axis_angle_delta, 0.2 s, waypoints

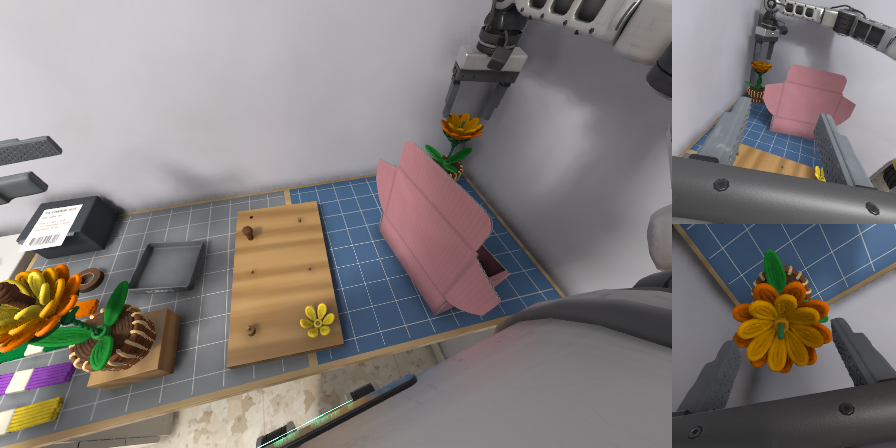R 504 -510 1011, 0 0 -100, 47 88 0, 78. L 429 183 1130, 1 -100 -2, -100 -1 0, 56. Base. Head -22 52. Camera 110 -29 1300, 57 -24 -78, -38 -92 0

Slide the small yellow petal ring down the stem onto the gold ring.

right position: -1.4 3.1 2.4; rotation: 0.00 0.00 -1.00 1.5; gripper: 7.4
left position: 0.0 0.0 0.0
base: 0.0 0.0 0.0
head: 0.1 -0.1
